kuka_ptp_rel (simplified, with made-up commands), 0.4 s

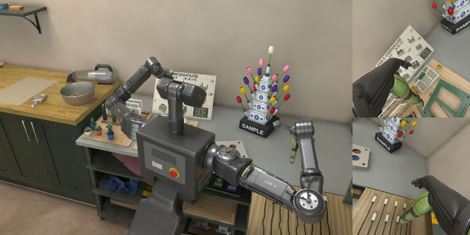R joints 92 104 -64 126 -88 79 -156, 333 -418 254, 0 0 -100, 100 0 0, 96, tips 15 -12 123, 21 106 124, 4 106 125, -13 107 122, -28 104 102. L joints 74 64 -34 108 72 -101 32, 466 348 298, 0 0 -100, -100 0 0, 96, tips 15 12 123, 23 -106 124, 6 -106 125, -10 -40 66, -21 -39 60. Torso joints 367. Base. Camera -782 -531 1065, 71 47 -53, 54 -84 -1

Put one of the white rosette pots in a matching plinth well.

R: PTP_REL {A1 0.03, A2 0.03, A3 0.03, A4 0.05, A5 0.02, A6 0.03, A7 0.03}
L: PTP_REL {A1 -7.32, A2 10.09, A3 3.87, A4 2.05, A5 5.02, A6 6.35, A7 -3.84}
L: GRIP(69.1)
L: SET_thumb({thumb_x 0.2, thumb_y -18.4, thumb_z 1.5})
L: SET_index({index_x 1.1, index_y 19.7, index_z 1.2})
L: SET_middle({middle_x 0.4, middle_y 18.2, middle_z 0.1})
